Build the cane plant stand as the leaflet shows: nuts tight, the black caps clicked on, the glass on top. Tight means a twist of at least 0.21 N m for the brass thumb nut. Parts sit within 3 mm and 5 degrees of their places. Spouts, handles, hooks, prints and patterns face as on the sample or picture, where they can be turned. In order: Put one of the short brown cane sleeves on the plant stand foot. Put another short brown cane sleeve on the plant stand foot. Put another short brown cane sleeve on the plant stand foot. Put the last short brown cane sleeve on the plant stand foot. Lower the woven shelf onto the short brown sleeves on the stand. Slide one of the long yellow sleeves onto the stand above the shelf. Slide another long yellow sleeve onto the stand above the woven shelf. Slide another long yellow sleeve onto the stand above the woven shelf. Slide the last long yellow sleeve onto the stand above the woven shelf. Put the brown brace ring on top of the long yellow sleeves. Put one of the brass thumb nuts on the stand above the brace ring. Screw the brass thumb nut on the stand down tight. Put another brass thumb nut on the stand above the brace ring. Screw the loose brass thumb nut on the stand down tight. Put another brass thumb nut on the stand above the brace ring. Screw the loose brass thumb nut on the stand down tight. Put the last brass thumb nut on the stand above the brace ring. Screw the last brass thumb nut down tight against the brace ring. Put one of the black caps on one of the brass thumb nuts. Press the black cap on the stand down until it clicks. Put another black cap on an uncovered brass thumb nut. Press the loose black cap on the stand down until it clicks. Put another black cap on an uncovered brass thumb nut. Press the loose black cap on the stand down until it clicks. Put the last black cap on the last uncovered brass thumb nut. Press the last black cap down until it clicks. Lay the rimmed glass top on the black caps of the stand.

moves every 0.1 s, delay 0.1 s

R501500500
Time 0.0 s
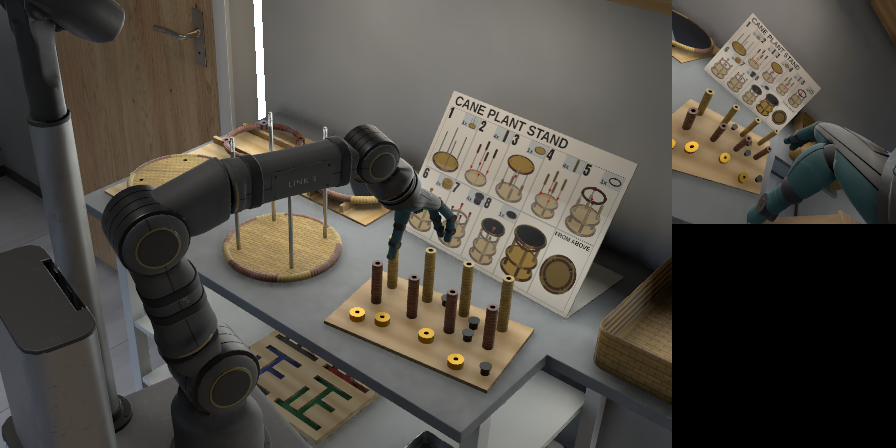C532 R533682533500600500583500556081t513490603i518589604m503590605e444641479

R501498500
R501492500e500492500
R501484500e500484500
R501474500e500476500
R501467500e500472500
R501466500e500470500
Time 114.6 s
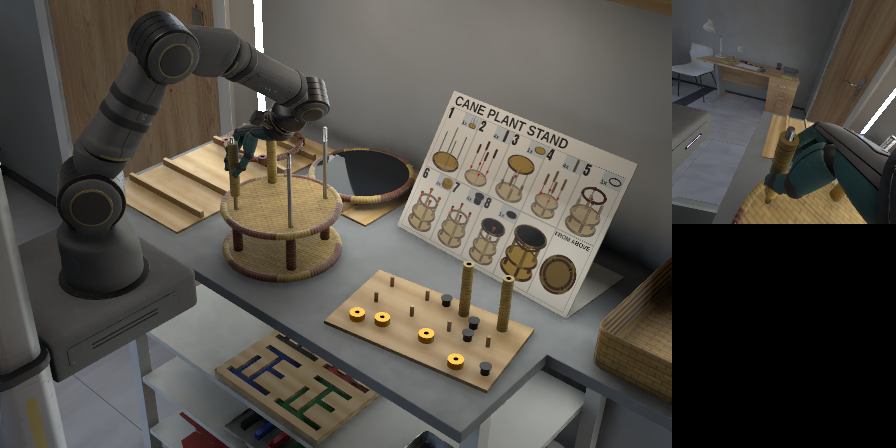C532 R454699621458586471446502584014t514524605i518549605m503551605e439620572

R500517500
R501517500
R501516500
R501512500
hold
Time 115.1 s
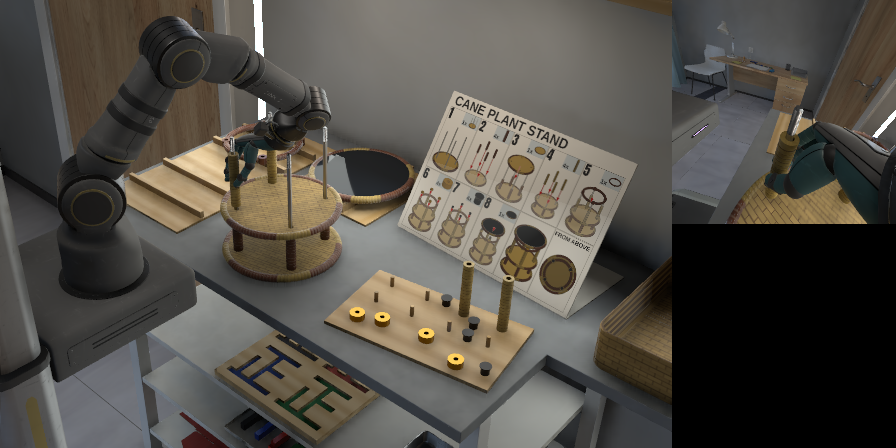C532 R454704620459586470443502582014t514524605i518549605m503551605e441622573

hold
hold
hold
Rt498502499
R501497500t499501500i500499500m500499500
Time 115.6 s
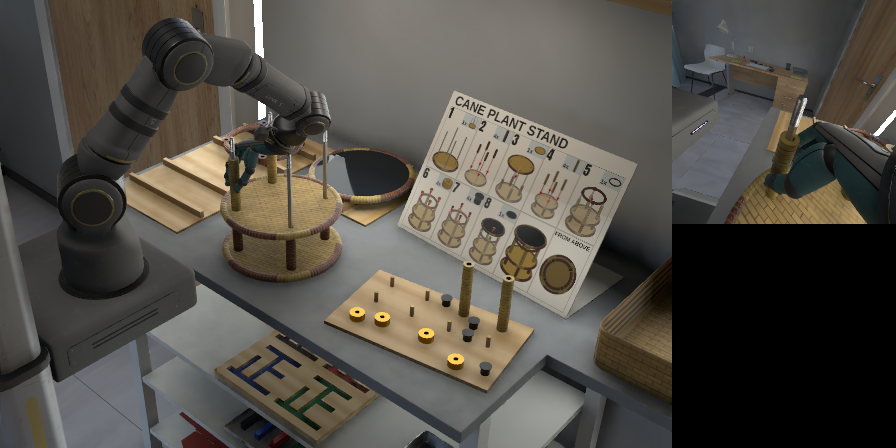C532 R454706620459586470443502582014t513524605i518549605m503551605e442623573

R501488500t500499500i500501500m500501500
R501475500t500498500i500502500m500502500
R501456500t500498500i500502500m500502500
R500441500t500497500i500503500m500503500
R500430500t500495500i500507500m500507500
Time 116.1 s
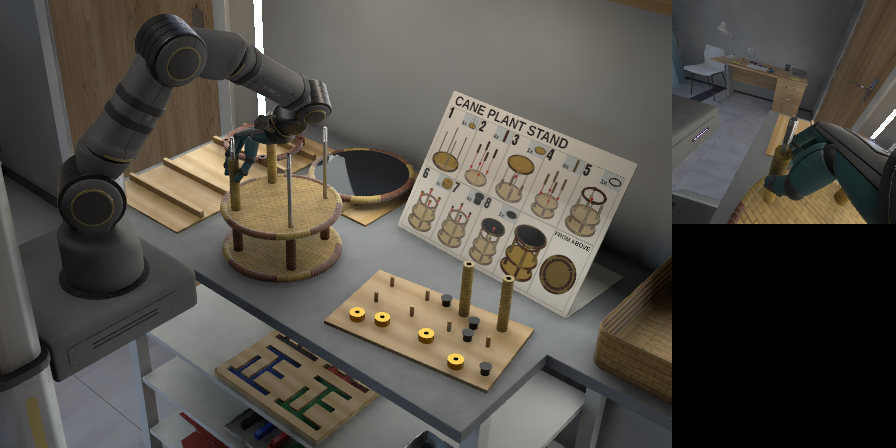C532 R454696621459586470443502582019t513521605i518552606m503554606e437620571

R502426499500501501500t500494500i500510500m500508500
R513434493500509502500t500497500
R527448485499519503500
R545466476499530504500
R558482469499537504500
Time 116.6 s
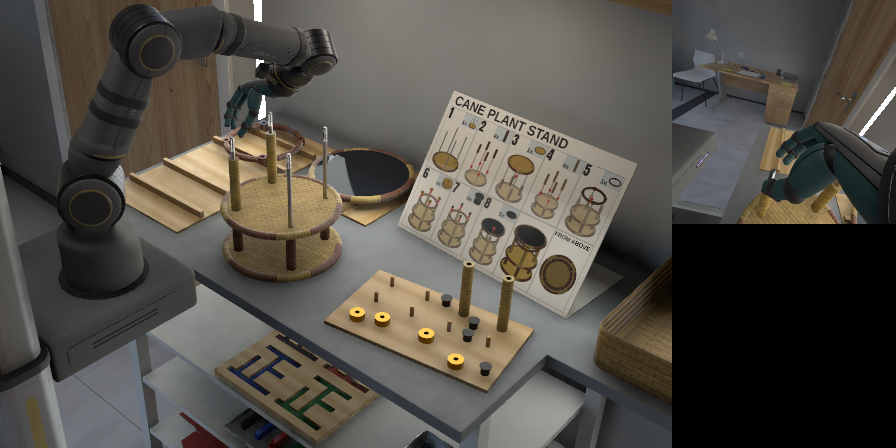C532 R458674619455586474451501587032t513517605i518561606m503562606e431616569

R567496465499541505500
R571506462499543505500
R572514461500544505500
R572518460500544504500
R571521460501544504500
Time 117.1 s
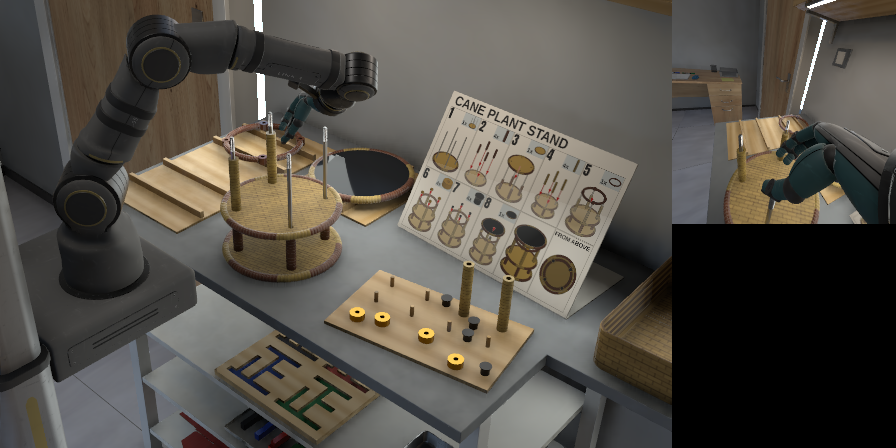C532 R485674605443582504508501600032t513517605i518562606m503562606e438619562

R570522460501544504500
R569524461502544504500
R568525461502545504500
R568527462502545503500
R567528462503545503500
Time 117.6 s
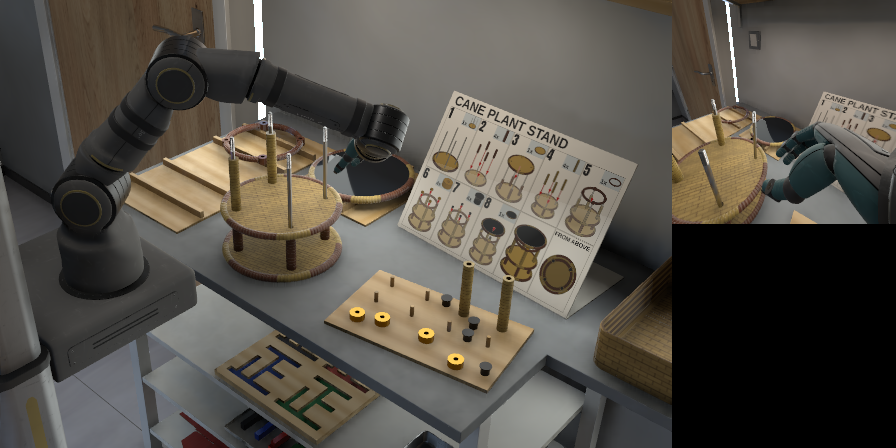C532 R511683591450578538561501579032t513517605i518562606m503562606e446625556

R567529463503544502500
R566531463504544502500
R565532464504545501500
R563533465504545501500
R561534467504544500500
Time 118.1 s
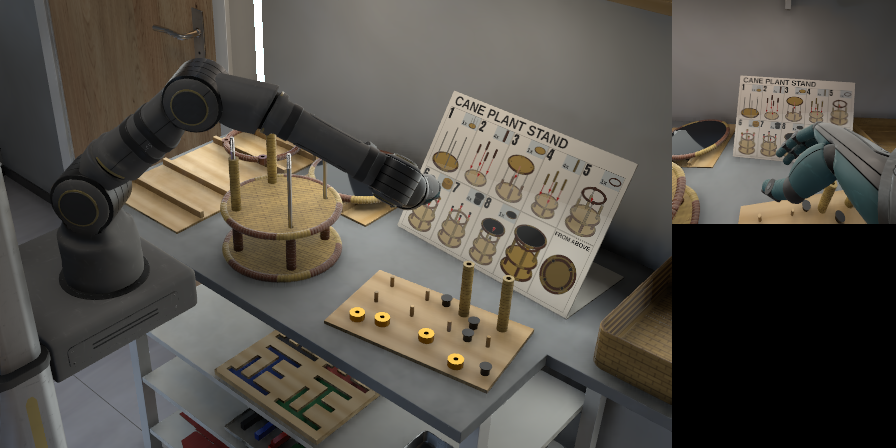C532 R537694578477574563594500534032t513517605i518562606m503562606e452631551

R557535469504543500500
R549535474503538500500
R540533479503533500500
R529527486502525499500
R520520491501518499500
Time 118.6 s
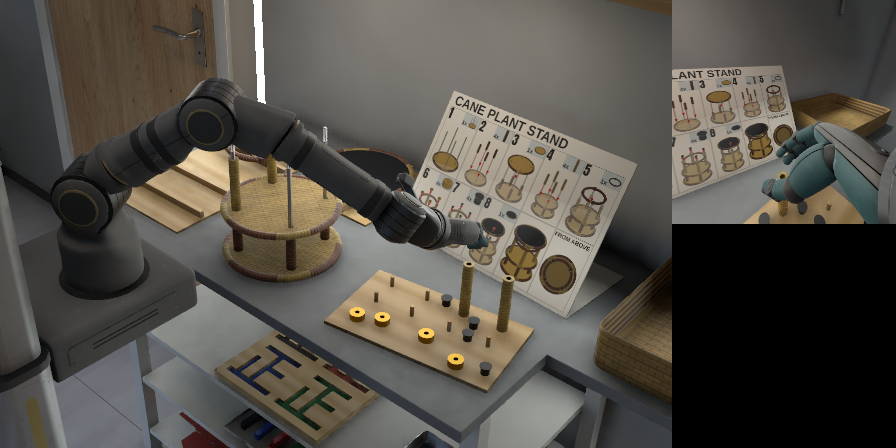C532 R555705569507571570599500490032t513517605i518562606m503562606e457637550

R512512496
R506506498
R503502500500502500500
hold
hold
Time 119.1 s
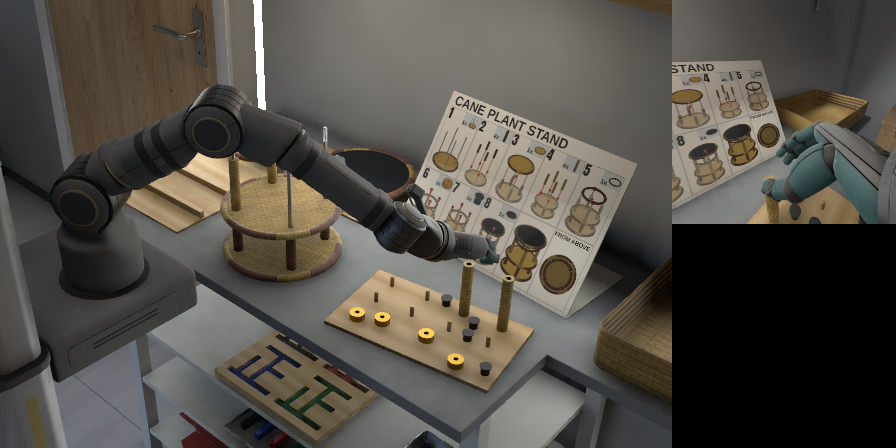C532 R559709567516571569597500478032t513517605i518562606m503562606e459639550

hold
R500507505
R501513509
R501519510
R501520509
R501520506
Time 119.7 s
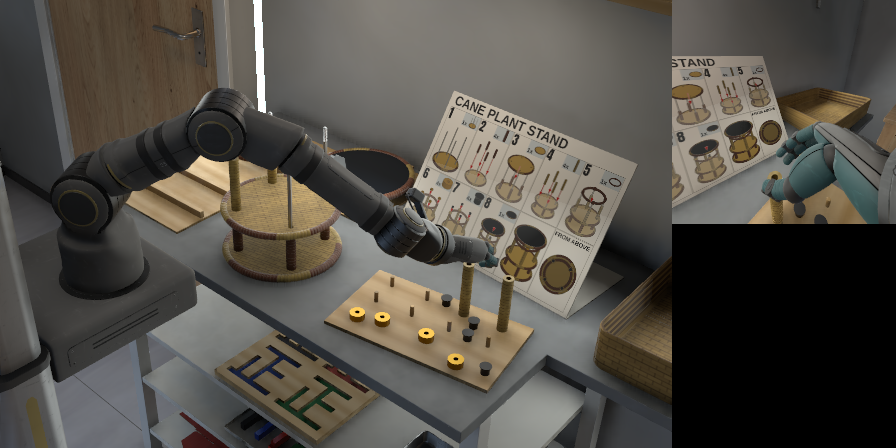C532 R560713569516571569597500478032t513517605i518562606m503562606e460642550

R500520503
R500518501
R500517501
R500512500
hold
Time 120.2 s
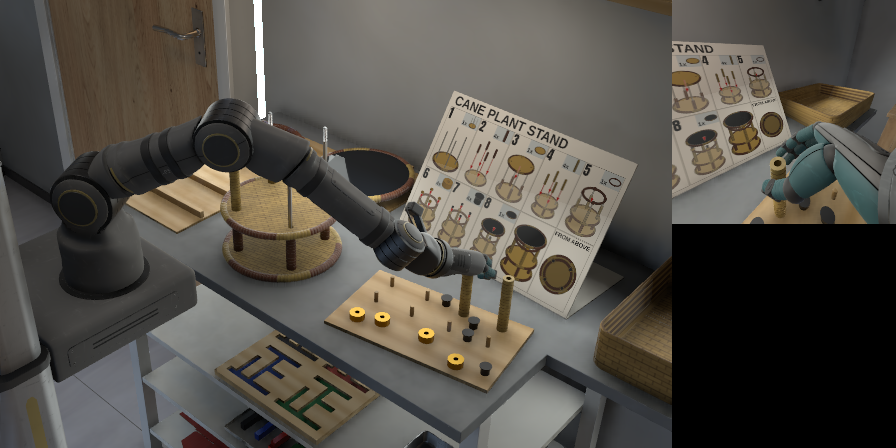C532 R560720570516571569597500478032t513517605i518562606m503562606e462645549

hold
hold
hold
Rt500504500i500496500m500496500
Rt500506500i500494500m500494500
Rt500506500i500493500m500494500
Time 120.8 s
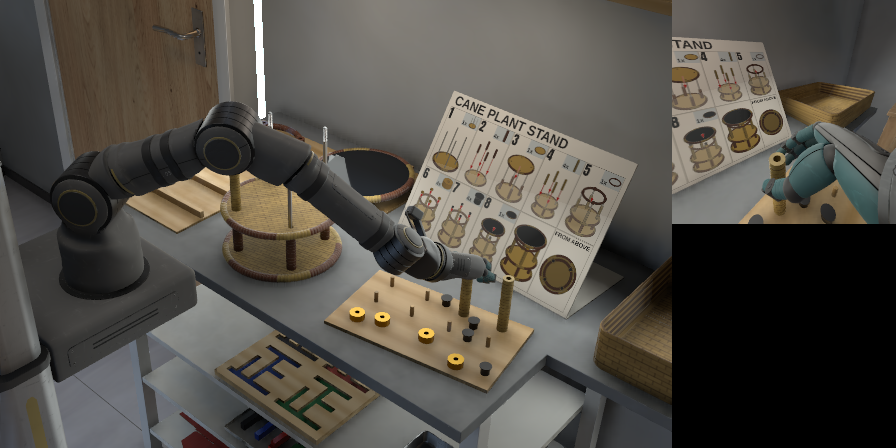C532 R560721570516571569597500478026t513520605i518558606m503559606e462646548

Rt500505500i500493500m500494500
Rt500505500i500493500m500494500
Ri500493500m500494500
Rt500500499i500498499
Rt500503499i499497499m500499499
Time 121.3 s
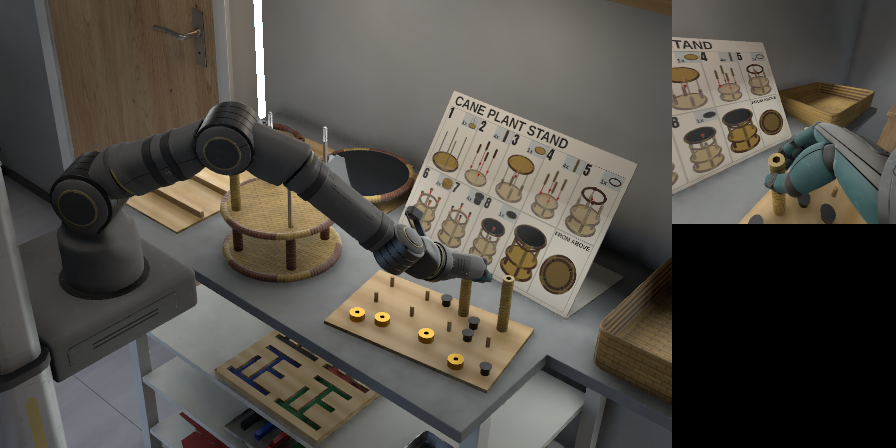C532 R560721570516571569597500478015t513523605i518551606m503552606e462646548

R500498501t500504499
R500490501t500505499
R500481501t500504499
R499472501
R497466503500498500500
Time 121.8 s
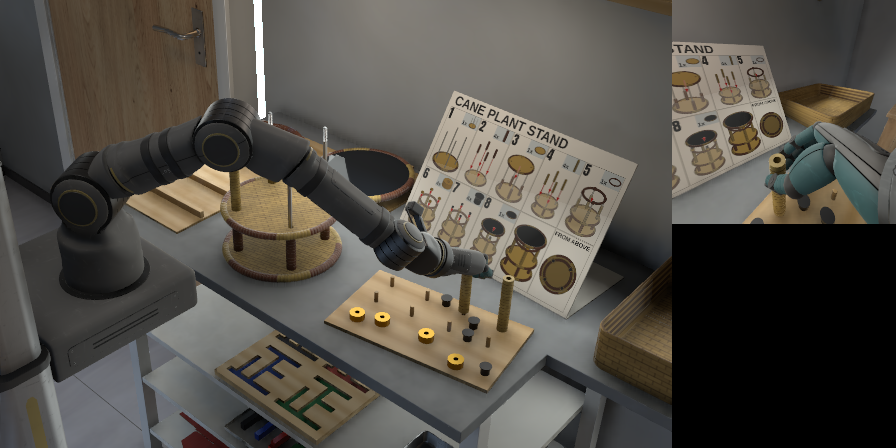C532 R560718570516571569597500478015t513524605i517551606m503552606e462644549

R490460511500493500500
R481454520500488500500
R470449530500483500500
R462445538500479500500
R456444544500476500500
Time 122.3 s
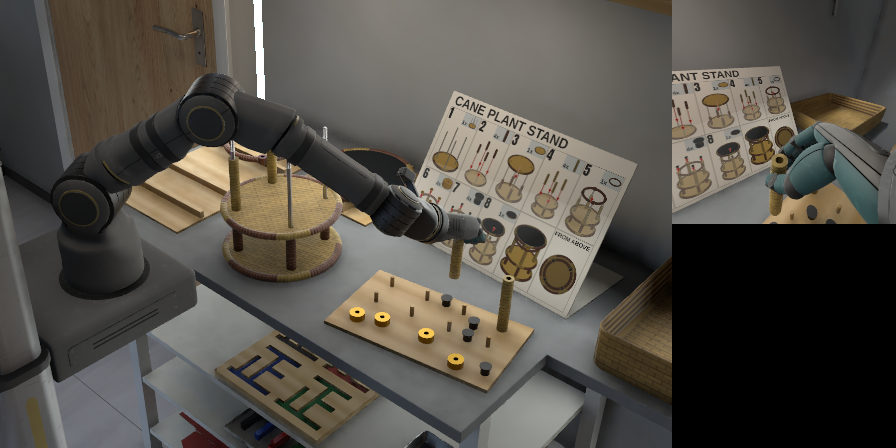C532 R554702576508571570599500489014t513524604i517550606m503552606e456636552

R453444548500475500500
R451445549500474501500
R450446551500474501500
R449447551500474501500
R449448552500474500500
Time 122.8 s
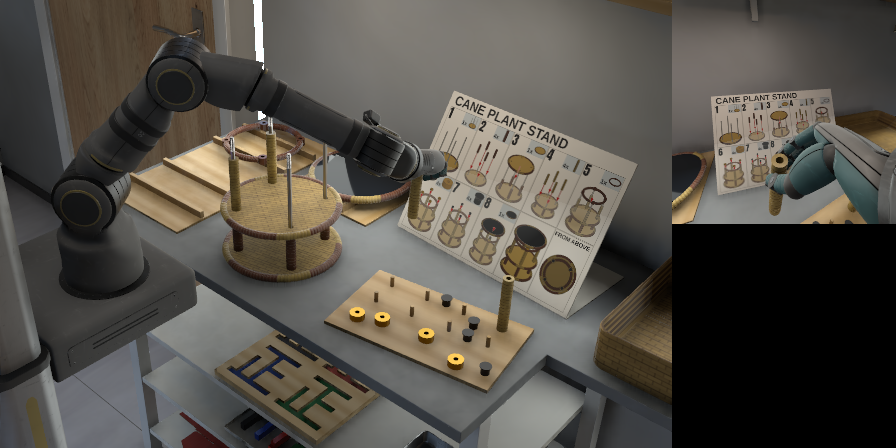C532 R534680595484571569597500524014t513524604i517550606m503552606e443622557

R448449552500474500500
R448450553500474500500
R447452554500475501500
R447455554500475501500
R448462553500476501500
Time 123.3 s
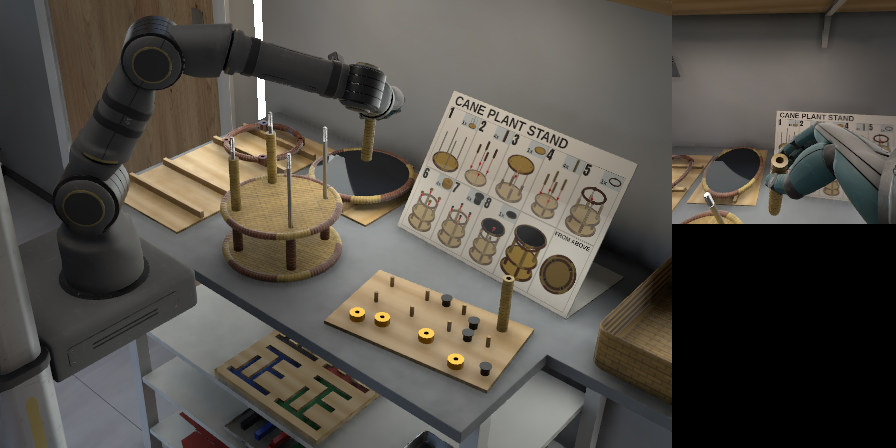C532 R514661615462571560584500554014t513524604i517550606m503552606e434617561

R451471550500477500500
R459481541500481500500
R469489531500485500500
R481494519
hold
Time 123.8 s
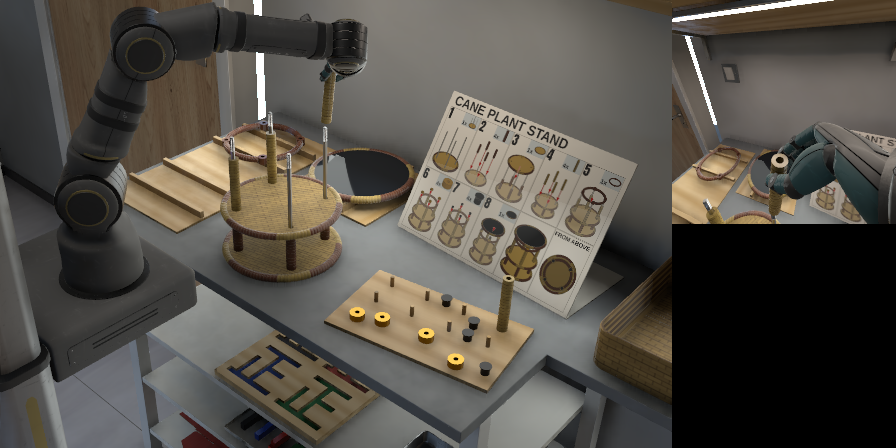C532 R499654629450571549570500571014t513524604i517550606m503552606e431615564

hold
hold
hold
hold
R501502501499500497500
R500505501497500495500
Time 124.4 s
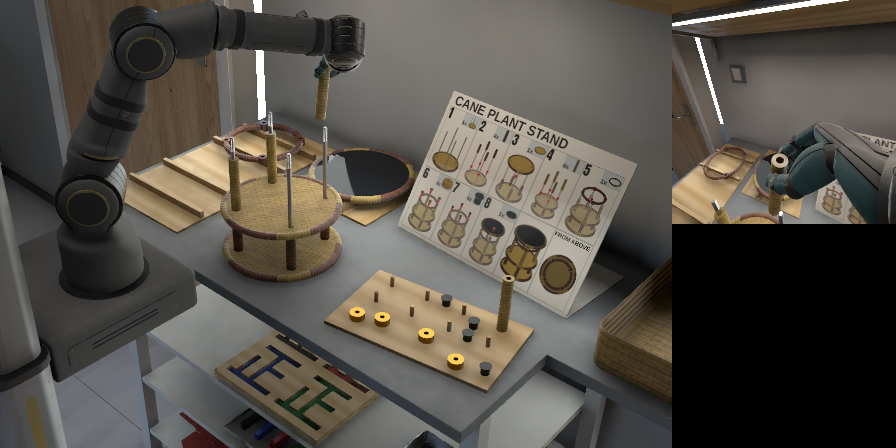C532 R497653631449571548568500573014t513524604i517550606m503552606e431615565

R500508502496500493500
R500510501496500493500
R500512501497500495500
R500512501498500497500
R500514500
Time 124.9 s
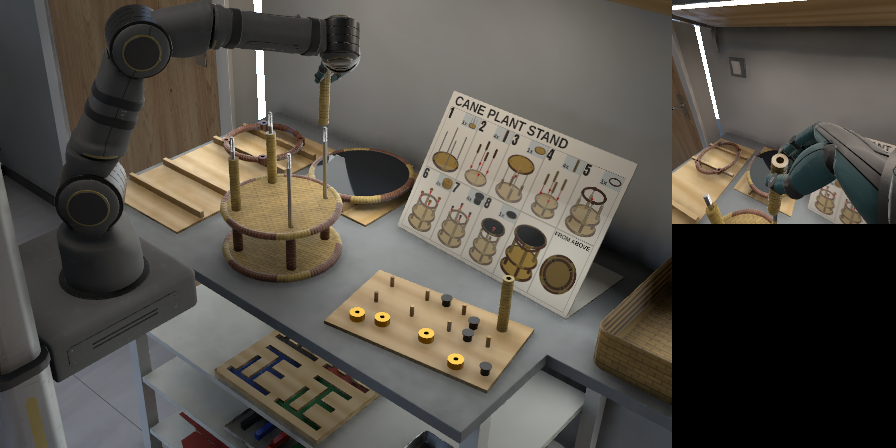C532 R497657631454577545568498573014t513524604i517550606m503552606e429614565

R500518500
R501528500
R501540500
R501552500
R500559500
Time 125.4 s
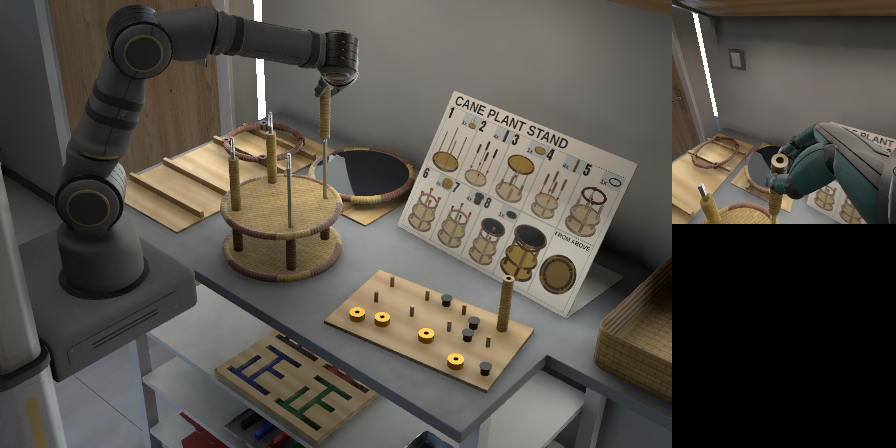C532 R497666631455577544568498573014t513524604i517550606m503552606e431615565

R500562500
R500562500
R500554500
R500544500
R500532500
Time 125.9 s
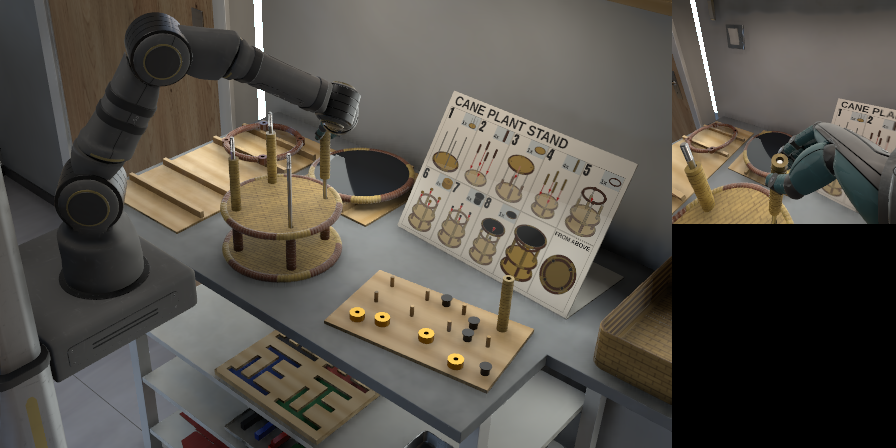C532 R497688631455577545568498573014t513524604i517550606m503552606e438619565

R500523500
R500514499
hold
R500503500
hold
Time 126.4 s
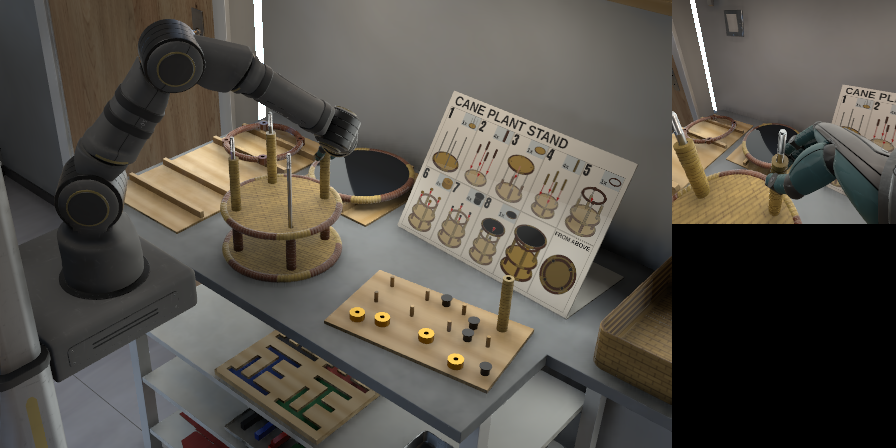C532 R497696631455577544568498573014t513524604i517550606m503552606e440621566

hold
hold
R500499500t499502500
R501496500t500501500i500499500
R500486500t500499500i500501500m500501500
R501473500t500499500i500502500m500502500
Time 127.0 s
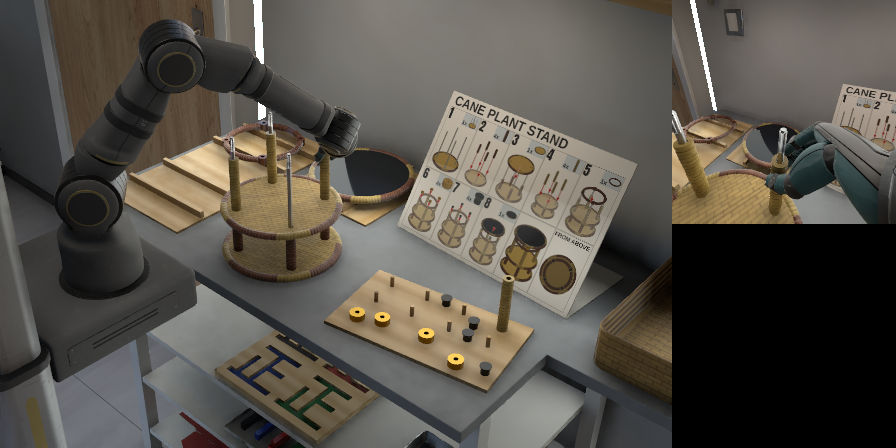C532 R497696631455577544568498573015t513524605i517550606m503552606e440620566

R500455500t500498500i500503500m500503500
R503442497500501500500t500497500i500504500m500503500
R515450485500507500500t500492500i500510500m500508500
R530468469501514501500t500494500
R546492454501522501500t500497500
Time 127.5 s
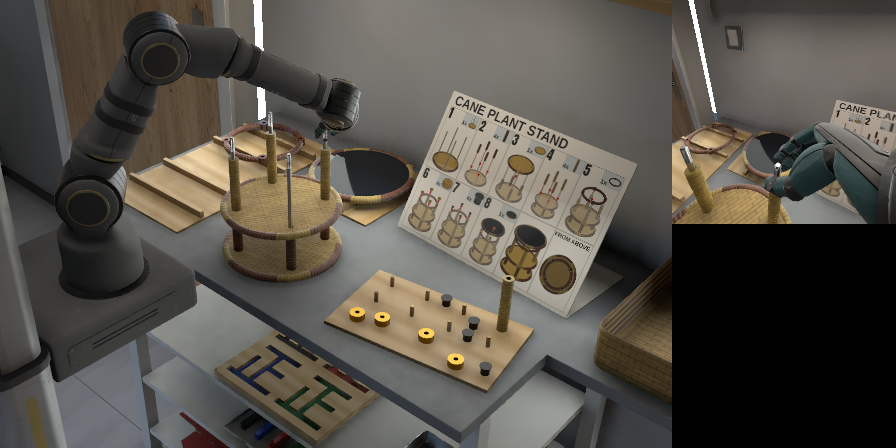C532 R499680629456577546570498571027t512518605i517558606m503559606e434617565

R556508443502527502500
R561517438502530502500
R563521435502531502500
R564523435502532501500
R564524435502532501500
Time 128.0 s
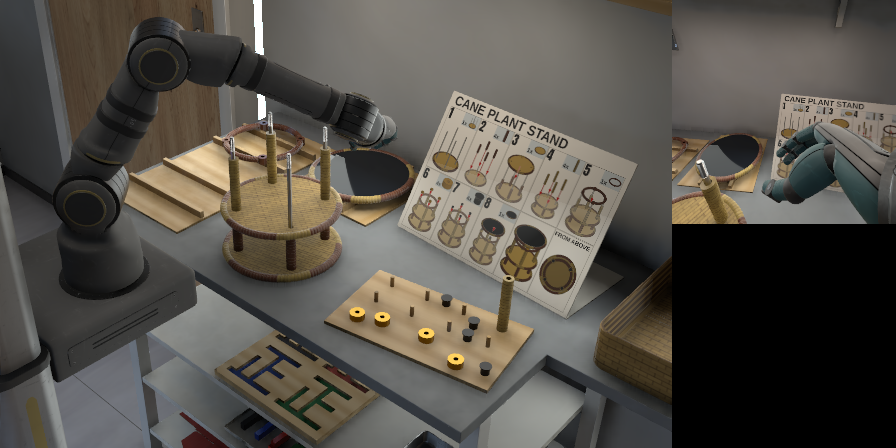C532 R518682611471575559589498546032t512517605i517562606m503562606e438619561

R563525435502532501500
R563526436502532501500
R563527436502532501500
R563528437502532500500
R562529437502532500500
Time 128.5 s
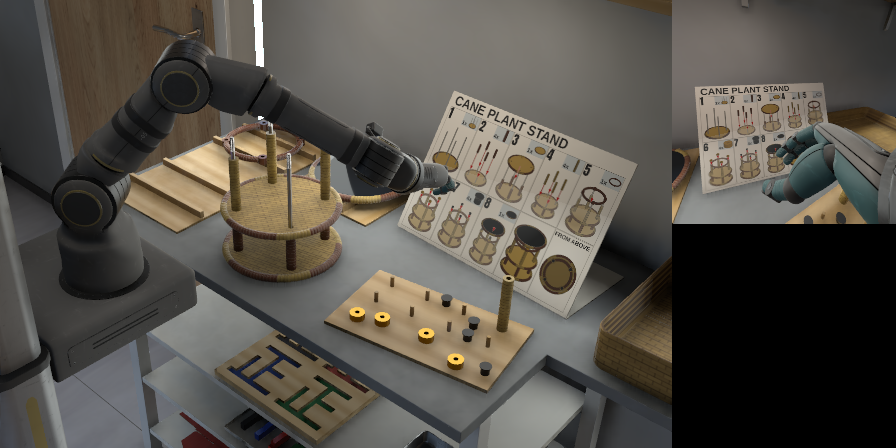C532 R543691587496573568600499507032t512517605i517562606m503562606e448626556

R561531439502532500500
R557533443502530500500
R552535449502528499500
R542532459501524499500
R530526471501518499500
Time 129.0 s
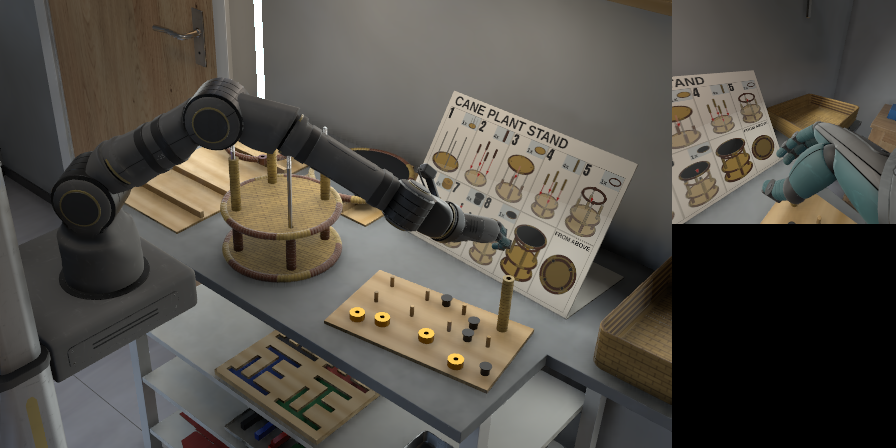C532 R566702564522571567595501468032t512517605i517562606m503562606e459639553

R518516484
R509508493500506499500
hold
hold
hold
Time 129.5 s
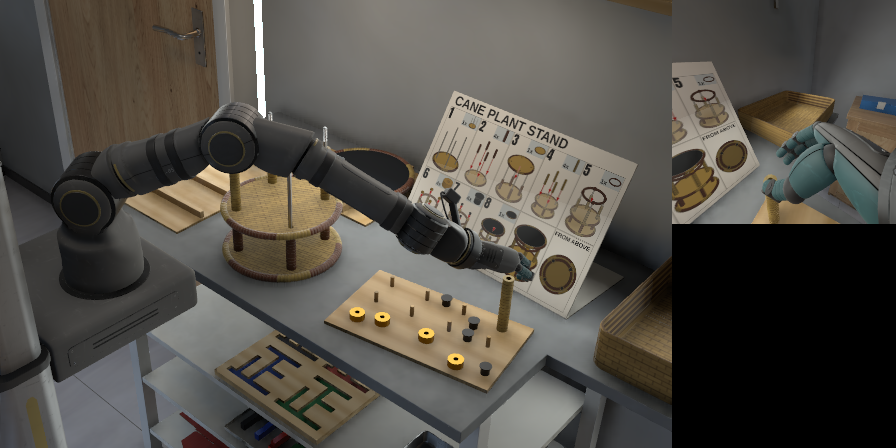C532 R574709556533571563589500454032t512517605i517562606m503562606e463647552

hold
R503506505
R505513508
R505519510
R504521508
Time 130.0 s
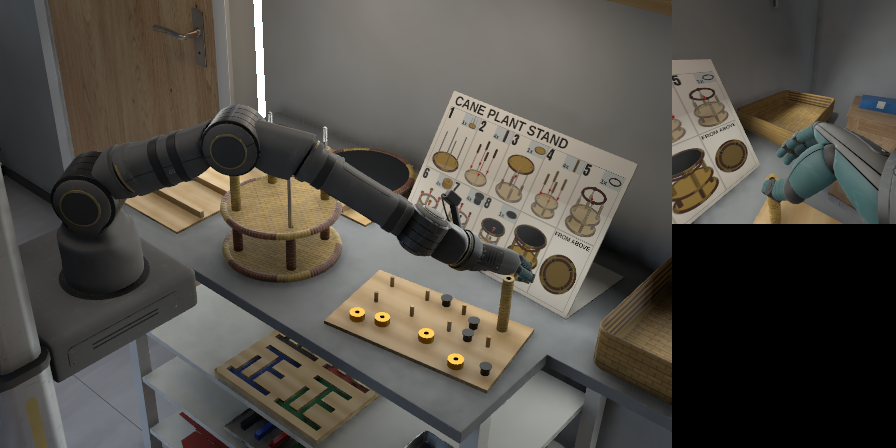C532 R575712558533571563588500453032t512517605i517562606m503562606e464649552

R502520505
R501519502
R501518501
R500517500
R500512501
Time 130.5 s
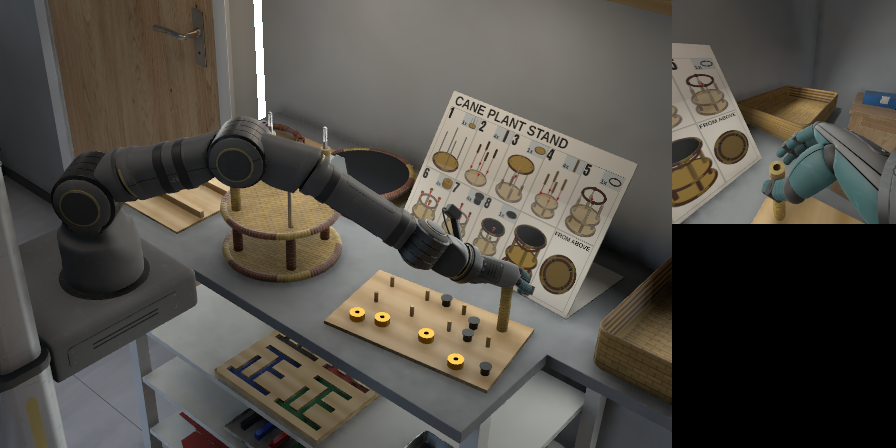C532 R575719559533571563588500453032t512517605i517562606m503562606e466653551

hold
hold
R500501500
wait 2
Rt500504500i500495500m501496500
Rt500506500i500493500m501494500
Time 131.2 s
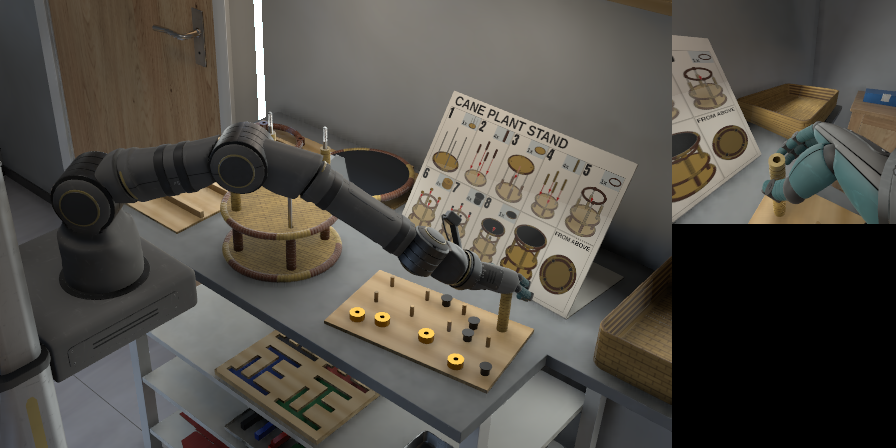C532 R575721559533571563588500453032t512517605i517562606m503562606e466655551

Ri500493500
Rt500505500i500492500m500494500
Rt500505500i500493500m500494500
Ri500492500m500494500
Rt500499500i500497499m500494500
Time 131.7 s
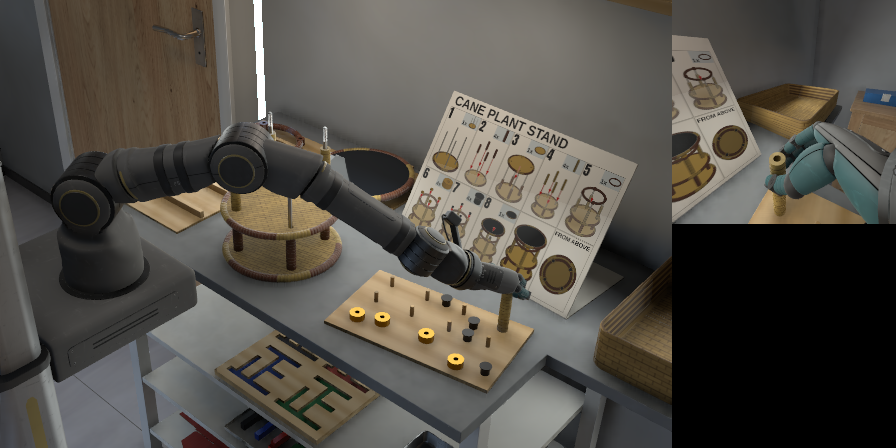C532 R575721559533571563588500453017t513523605i517552606m504554606e466655551

Rt500504499i500496498m500499499
R500498501
R500490501
R500480501t501505499
R498471501
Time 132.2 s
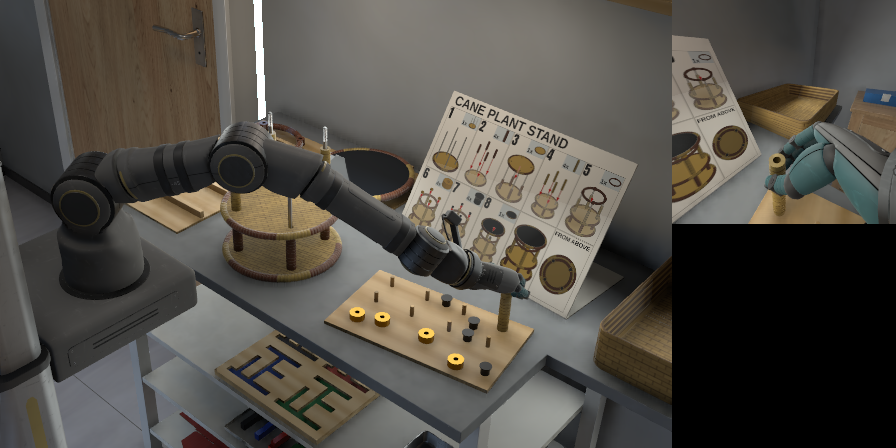C532 R575720559533571563588500453015t512523605i518550606m504552605e466654551

R495466502500498500500
R485461507500492500500
R473456513500485500500
R458452520500478500500
R447450525500473500500
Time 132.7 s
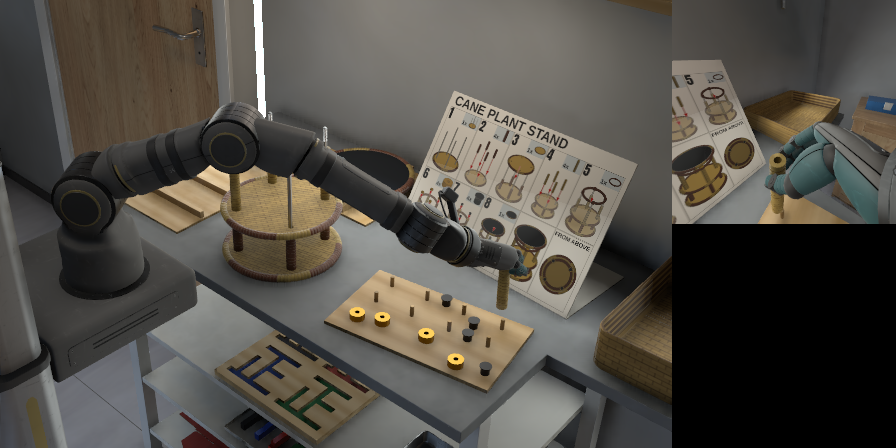C532 R572708561530571564591500458015t513523605i518550606m504552605e463646552

R439449529500469500500
R435450531500468500500
R433451533500467501500
R432452533500467501500
R432453534500467501500
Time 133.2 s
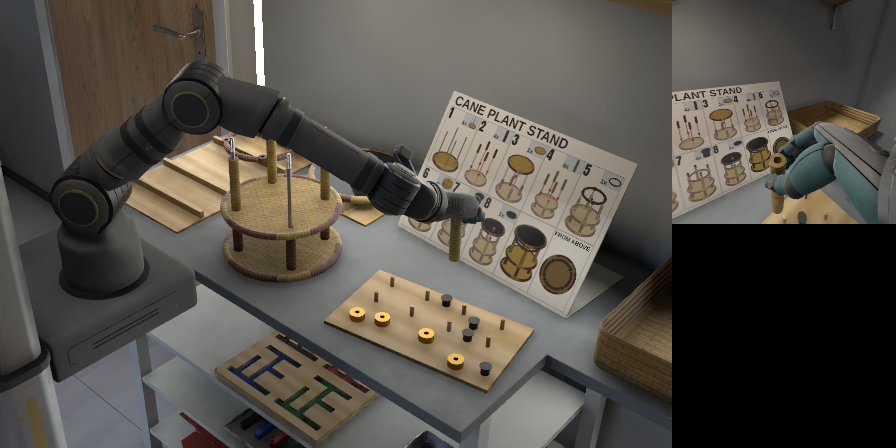C532 R550690571505571570600499493015t513523605i518550606m504552605e450629551

R431454534500467501500
R431454535500467501500
R430455535500467501500
R430456536500467501500
R429457536501467501500
